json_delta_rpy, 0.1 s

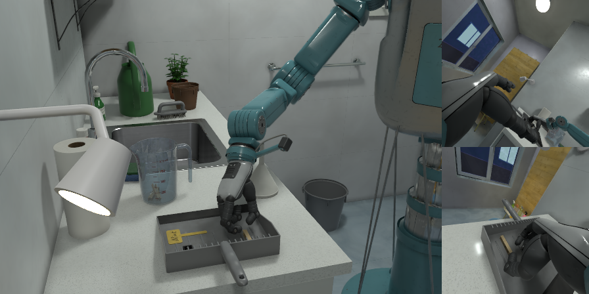R 570 -347 19, 10 31 -95, 98 -21 3, 11, tips 17 29 106, 17 66 108, 7 43 74. L 394 54 187, 8 -100 0, -96 -8 -25, 96, tips 15 12 123, 21 -106 124, 4 -106 125. Camera 1185 -70 460, -82 -44 -36, -47 88 -1

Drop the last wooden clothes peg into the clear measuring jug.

{"right": {"position": {"x": 1.9, "y": 1.3, "z": -0.6}}}
